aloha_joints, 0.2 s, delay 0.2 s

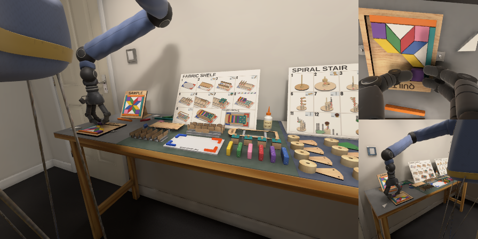R joints 85 13 -113 104 -70 -13 114, 629 51 24, 4 -3 -100, 40 92 -1, 22, tips 0 -24 159, 15 20 160, -15 20 161. Torso joints 784. Camera -227 -426 254, 96 4 -26, 2 -100 -5
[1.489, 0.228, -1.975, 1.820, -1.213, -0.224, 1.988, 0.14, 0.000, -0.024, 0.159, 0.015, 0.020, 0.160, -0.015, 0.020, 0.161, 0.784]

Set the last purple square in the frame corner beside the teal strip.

[1.482, 0.221, -1.978, 1.815, -1.214, -0.236, 2.004, 0.05, 0.000, -0.019, 0.156, 0.015, 0.016, 0.159, -0.015, 0.016, 0.159, 0.784]
